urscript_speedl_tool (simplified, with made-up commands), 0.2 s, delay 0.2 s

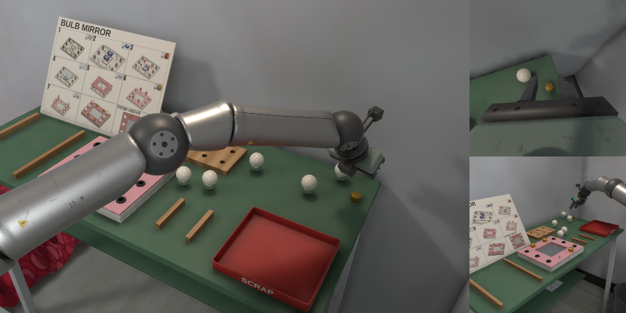R 322 609 813, 44 77 47, 73 0 -68, 41. Base. Camera 702, 2 58 81, 100 -3 0

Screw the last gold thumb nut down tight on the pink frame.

speedl(in_tool([-0.087, 0.000, 0.106, 0.00, 0.00, 0.00]), a=5)
rq_move(161)
set_base([0.000, 0.000, 0.00])
